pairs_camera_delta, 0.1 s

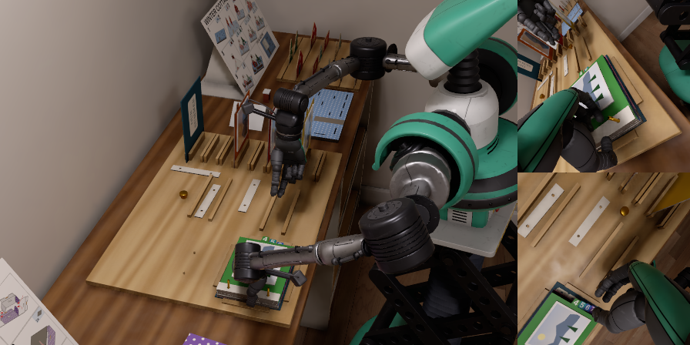R 41 43 1592, -19 97 -12, 19 16 97, 14, tips 15 32 124, 24 62 125, 6 61 125, -10 40 66, -21 39 59. L -8 265 1460, -13 78 61, -23 58 -78, 14, tips 17 -26 107, 18 -66 108, 6 -44 66, -10 -43 58, -22 -40 53. Base. Camera 1923, 0 -80 -60

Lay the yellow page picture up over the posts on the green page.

R: position x=+0 y=+0 z=+0 grip=+1 thumb thumb_x=-1 thumb_y=+0 thumb_z=+0 index index_x=+0 index_y=+0 index_z=+0 middle middle_x=+0 middle_y=+0 middle_z=+0 ring ring_x=+0 ring_y=+0 ring_z=+0 little little_x=+0 little_y=+0 little_z=-1 | L: position x=+0 y=-4 z=-3 grip=+5 thumb thumb_x=+0 thumb_y=+2 thumb_z=+0 index index_x=-1 index_y=-4 index_z=-1 middle middle_x=+0 middle_y=+1 middle_z=+7 ring ring_x=+0 ring_y=+3 ring_z=+4 little little_x=+1 little_y=+2 little_z=+3 | base forward=+0 left=+0 turn_left=+0.0
